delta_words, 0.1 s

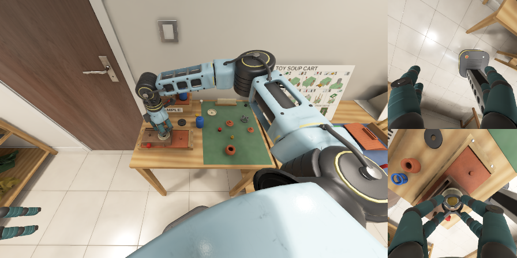R -142 464 354, 0 100 1, 70 1 -72, 28, tips 19 -22 131, 19 22 130, -19 22 131, -19 -22 131. L -403 335 -20, 0 100 0, 88 0 47, 112, tips 19 66 131, 19 -66 131, -19 -66 131, -19 66 131. Base. Head -28 53. Camera 593, 0 80 61, 100 0 0

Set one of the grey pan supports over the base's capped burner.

R down 2 tipright 1 close 15t500503499i500496499m500496499r500504499 L right 0 tipaway 0 B500500500
